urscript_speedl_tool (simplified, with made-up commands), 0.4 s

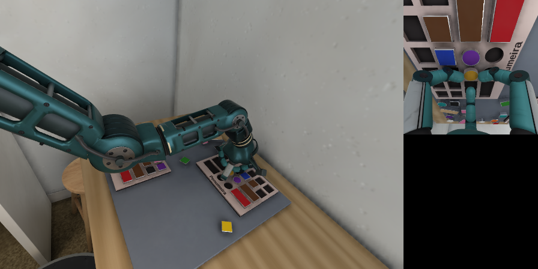R 144 455 448, -11 98 17, -99 -10 -7, 28, tips 0 -23 137, 21 12 137, -18 10 135. Base. Camera 476, 7 58 81, 99 -12 0

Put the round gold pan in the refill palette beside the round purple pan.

speedl(in_tool([0.000, 0.000, 0.000, 0.00, 0.00, 0.00]), a=5)
rq_move(213)
set_thumb([0.000, -0.004, 0.003])
set_index([0.003, 0.003, 0.002])
set_middle([0.000, 0.000, 0.000])
set_base([0.000, 0.000, 0.000])
